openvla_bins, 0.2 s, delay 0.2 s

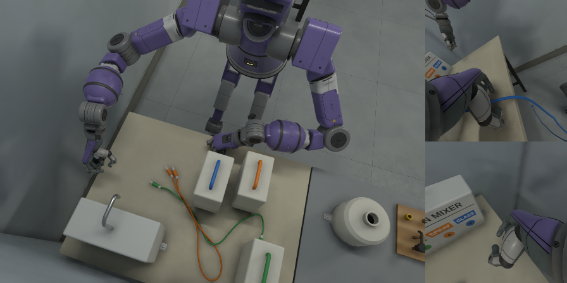R -374 100 985, 46 66 60, -86 51 10, 12, tips 17 28 106, 17 66 108, 6 44 74, -10 40 66. L 34 26 1150, -6 41 91, 100 6 4, 23, tips 16 -20 107, 17 -74 107, 7 -43 74, -10 -40 66. Base. Camera 1840, 5 -41 -91

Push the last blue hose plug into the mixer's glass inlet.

128 128 128 128 128 128 33 128 128 128 128 128 128 128 128 128 128 128 128 128 128 128 128 128 128 43 128 128 128 128 131 128 128 128 128 128 128 128 128 128 128
